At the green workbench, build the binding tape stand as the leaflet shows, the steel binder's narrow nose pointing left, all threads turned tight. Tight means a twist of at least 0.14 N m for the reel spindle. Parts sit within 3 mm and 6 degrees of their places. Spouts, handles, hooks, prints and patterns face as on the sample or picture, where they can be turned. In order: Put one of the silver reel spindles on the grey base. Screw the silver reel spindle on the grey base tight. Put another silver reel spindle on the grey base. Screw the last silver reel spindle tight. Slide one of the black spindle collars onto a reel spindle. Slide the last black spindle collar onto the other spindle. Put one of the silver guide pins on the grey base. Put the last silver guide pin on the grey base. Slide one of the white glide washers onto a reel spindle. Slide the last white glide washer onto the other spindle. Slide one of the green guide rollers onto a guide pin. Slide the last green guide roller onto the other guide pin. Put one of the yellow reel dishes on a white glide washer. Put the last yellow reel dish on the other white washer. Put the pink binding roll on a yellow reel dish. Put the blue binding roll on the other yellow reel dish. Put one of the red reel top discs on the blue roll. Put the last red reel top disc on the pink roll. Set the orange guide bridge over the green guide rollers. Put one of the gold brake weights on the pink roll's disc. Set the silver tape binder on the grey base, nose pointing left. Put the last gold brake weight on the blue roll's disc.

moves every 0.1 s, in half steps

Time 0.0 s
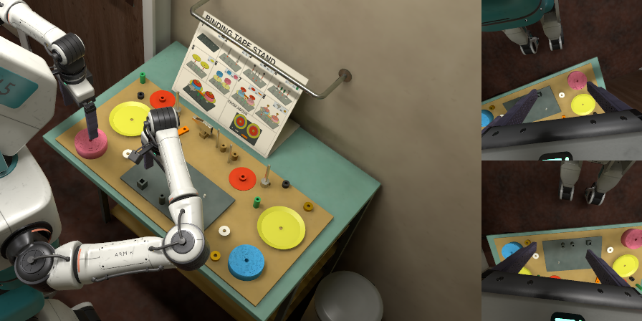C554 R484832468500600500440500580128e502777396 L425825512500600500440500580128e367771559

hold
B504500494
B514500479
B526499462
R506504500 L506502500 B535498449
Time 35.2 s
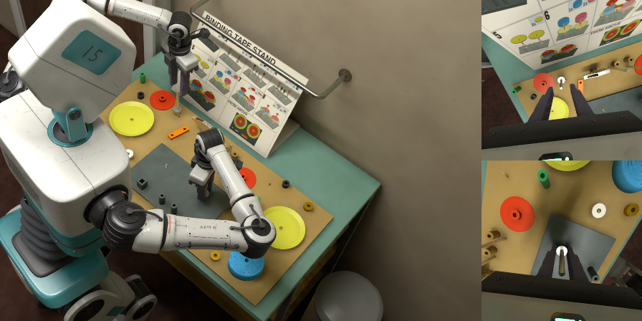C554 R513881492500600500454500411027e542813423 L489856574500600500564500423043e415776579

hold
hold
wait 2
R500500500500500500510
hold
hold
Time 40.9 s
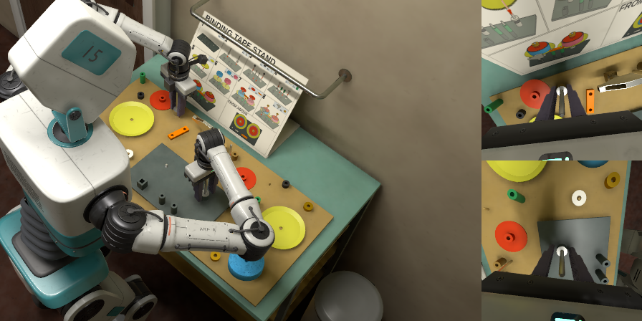C554 R514881492500600500421500439039e542815422 L488884574500600500564500423026e418789580

R500486500 L500486500
R500468500 L500472500
R500438500 L499458496501496498500
R502412501e508456507 L498448487500492500500
R506394500e509444510 L497450467500478500500
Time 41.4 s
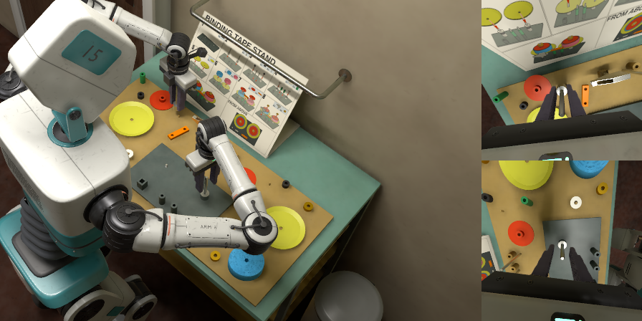C554 R514865492500600500421500439039e543809423 L488874572500600500568500426026e417785580

R516394503500496500500e508432507 L496462444500462500500e503466492
R547420512500488500500e504436499 L493474428499452502500e508464490
R578452521500482500500 L494480421499448502500
R600492524497480501500 L494490420500446500500
R609520527498478499500 L495492418500446500500
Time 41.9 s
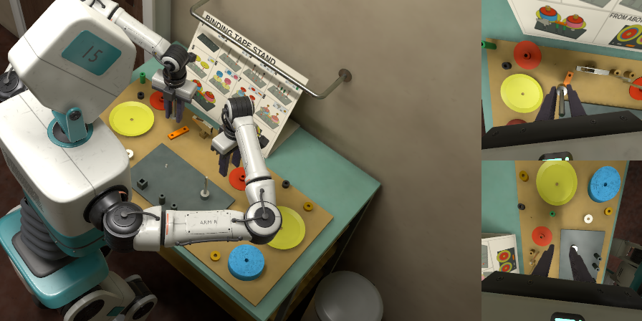C554 R532851497499600500430499429039e544797424 L486868552500600501594500465026e419777577

R608540529501476498500 L493496417498446499500
R606550529501476498500 L492498419498444499500
R605558528501478498500 L492502419497444501500
R601564527501478498500 L494506420499446502500
R597566525503478497500 L495510422500448500500e540484470
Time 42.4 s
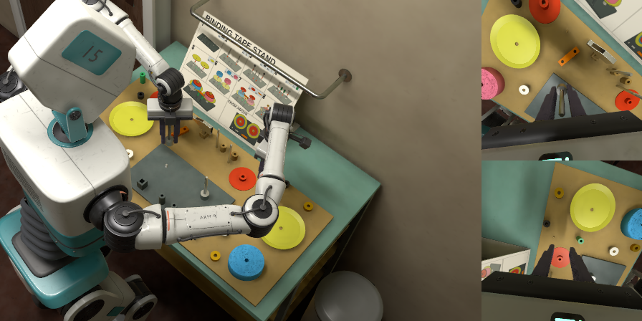C554 R560865504499600499447499415039e543802431 L484869529500600501599500515026e428773571

R591568523503480497500 L493514428498452499500e538486469
R576562518501484496500 L493518440498460499500e535496474
R558554516499488497500 L496522456500470500500
R538540511501492496500 L498522476500482500500
R521526507501496496500 L501518492
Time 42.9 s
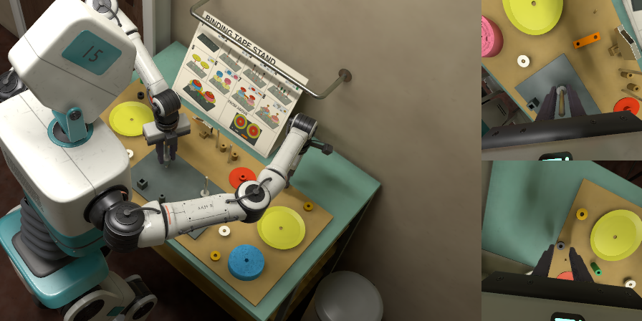C554 R577879508499600500457500410039e539806443 L483875518500600501591500542026e436772565

R508514503501498498500 L501510498
hold
R502502501
hold
hold
hold
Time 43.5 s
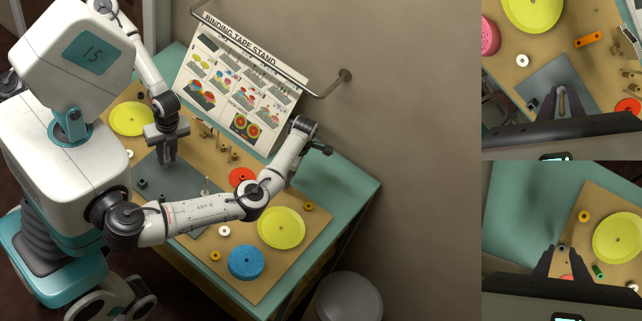C554 R577880508500600500458500409039e538807444 L483875518500600501591500542026e437773565

hold
L500508500
L500518500
L499520502
L500516500498508499500
L500510500498546499500
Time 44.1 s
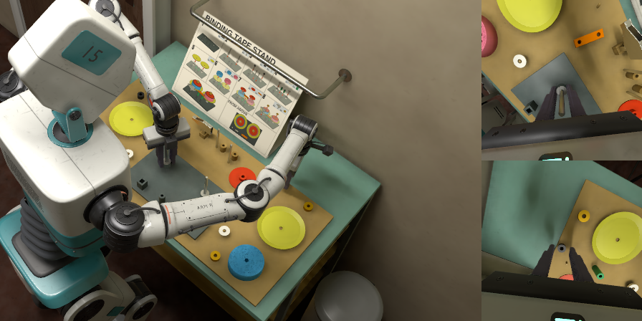C554 R577880508500600500458500409039e538807444 L483879518500600500592500540026e438775565

L500504500500586500500
L499500502500606500500
L502500501500610500500
L502500501500610500500e499506502
L502500501500610500500
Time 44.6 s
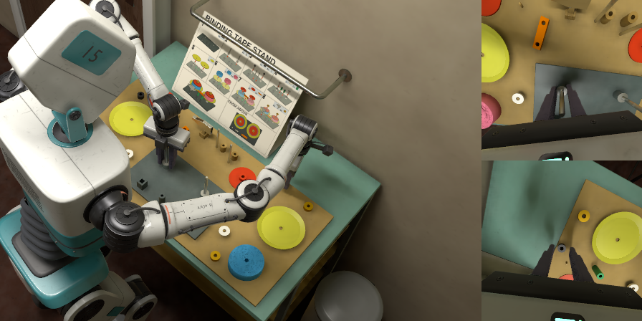C554 R577880508500600500458500409039e538807444 L483880517500600500591500459026e437778566

L502500501500612500500
L502500501500610500500
L502500501501610498500e499506502
L502500501501610498500
L502500501500610500500
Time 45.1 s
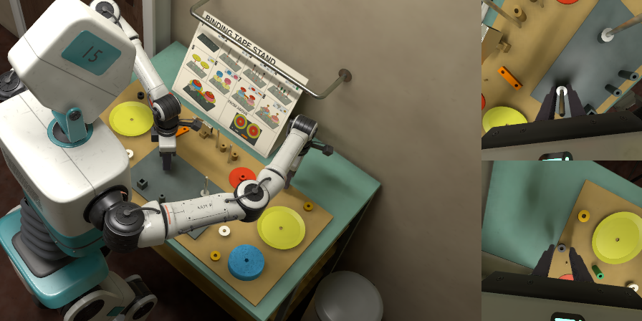C554 R577880508500600500458500409039e538807444 L483880517500600500501500400026e437781567

L503500499500612500500
L501500498500612500500e503504499
L501500498500610500500
L501500498500610500500
L501500498500610500500
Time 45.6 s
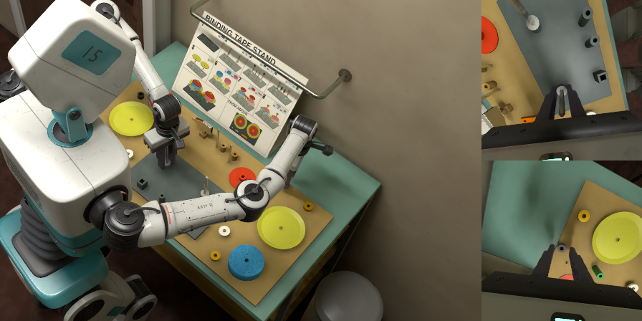C554 R577880508500600500458500409039e538807444 L483880517500600500414500449026e437783568

L501500498500612500500e499504502
L500500500500612500500
L500500500500610500500
L498500499500610500500e500502500
L498500499500610500500
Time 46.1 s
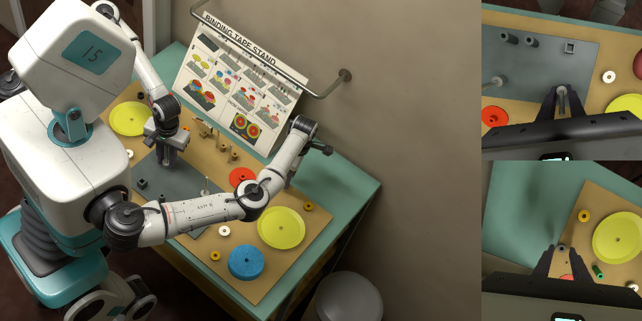C554 R577880508500600500458500409039e538807444 L483880517500600500413500549026e436784569

L498500499500610500500
L498500499500612500500
L498500499500612500500e500500500
L500500500500610500500
L500500500500610500500
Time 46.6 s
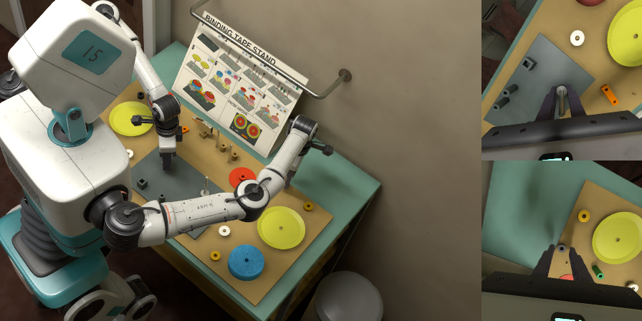C554 R577880508500600500458500409039e538807444 L483880517500600500498500600026e436785569

L499500502500610500500
L499500502500604500500
L499500502500564500500
L499500502500522500500
hold
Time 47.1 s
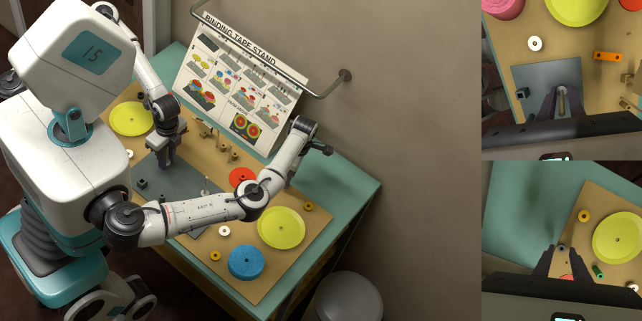C554 R577880508500600500458500409039e538807444 L483880517500600500563500577026e436786570

hold
L499502502500500500510
hold
hold
hold
L501500498500492500500e504490495
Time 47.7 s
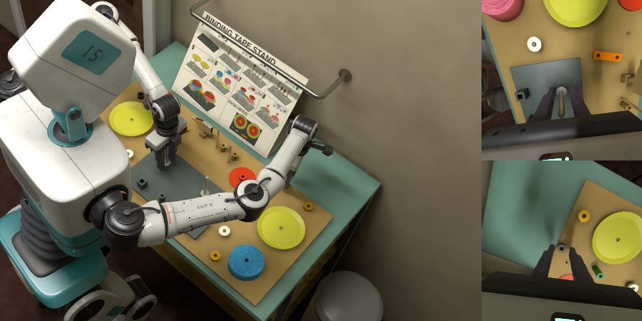C554 R577880508500600500458500409039e538807444 L483880518500600500564500577036e435786570

L501498498500452500500
L503498499500410500500
L500498500500392500500
L500500500500390500500
L500500500500390500500e500496500
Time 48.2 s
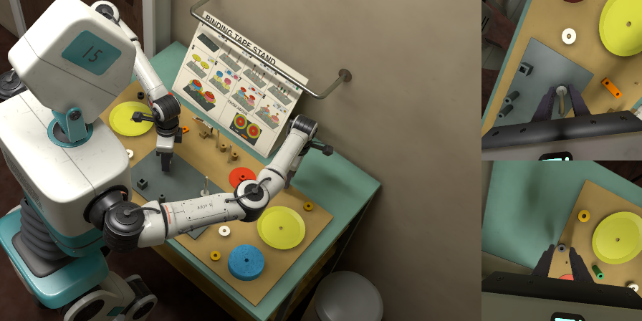C554 R577880508500600500458500409039e538807444 L483880518500600500493500600036e436785569

L500500500500388500500
L500500500500388500500
L500500500500388500500e501492498
L500500500498388499500
L500500500498390499500
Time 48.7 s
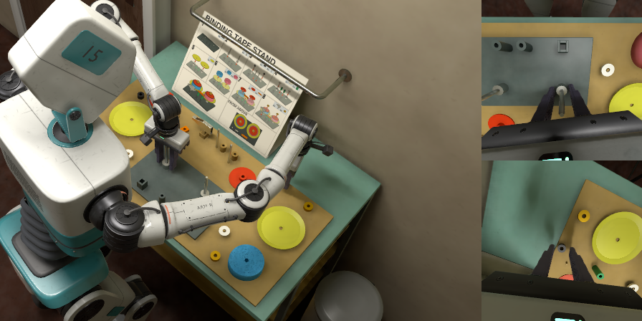C554 R577880508500600500458500409039e538807444 L483880518500600500410500543036e436784569

L500500500500390500500
L500500500500388500500e504492495
L500500500500388500500
L500500500500390500500
L500500500500390500500e501494498
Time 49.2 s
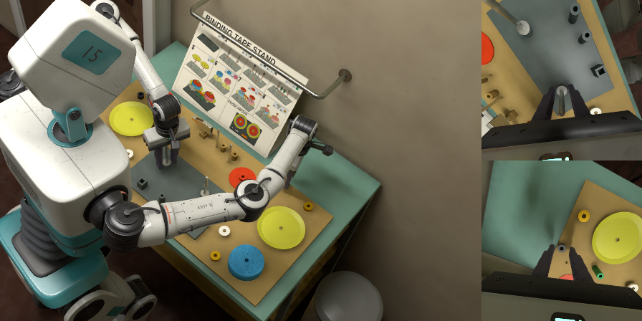C554 R577880508500600500458500409039e538807444 L483880518500600500417500444036e436783568

L500500500500388500500
L501500498500388500500
L500500500500390500500e501488496
L500500500500390500500
L500500500500388500500
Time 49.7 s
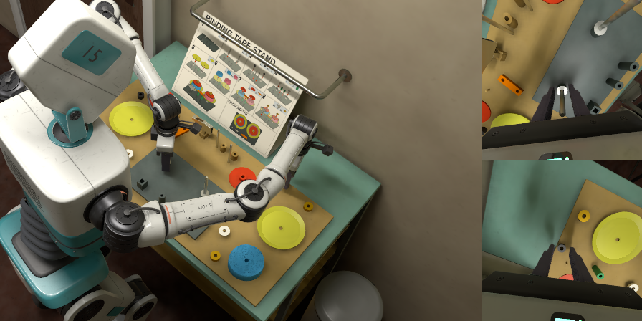C554 R577880508500600500458500409039e538807444 L483880518500600500497500400036e437780567

L500500500500388500500
L500500500500388500500
L500500500500390500500e505486491
L500500500500390500500
L500498500500388500500
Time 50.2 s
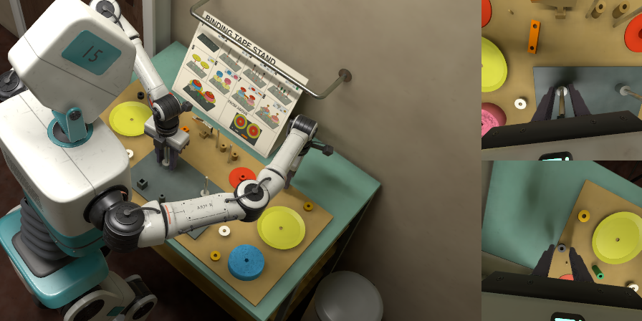C554 R577880508500600500458500409039e538807444 L483880517500600500590500457036e437778566

L500500500500388500500
L500500500502390501500
L500500500500396500487
L500500500500434500500
hold
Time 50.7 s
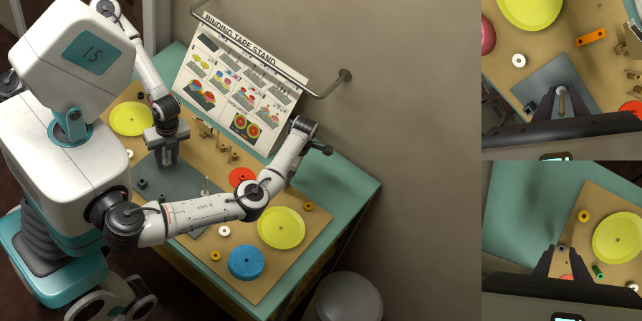C554 R577880508500600500458500409039e538807444 L483880518500600500589500545036e438776565

hold
L500500500500500500500
hold
L500500500500508500500
L500500500500548500494e500500500
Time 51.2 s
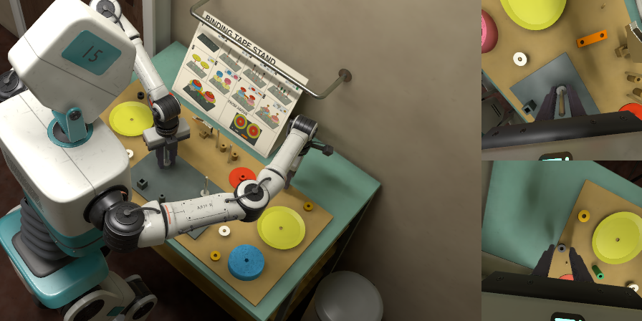C554 R577880508500600500458500409039e538807444 L483880517500600500590500544027e438776565

L500500500500588500500
L500500500500608500500
L500500500500612500500
L500500500500612500500
L500500500500612500500e499506502
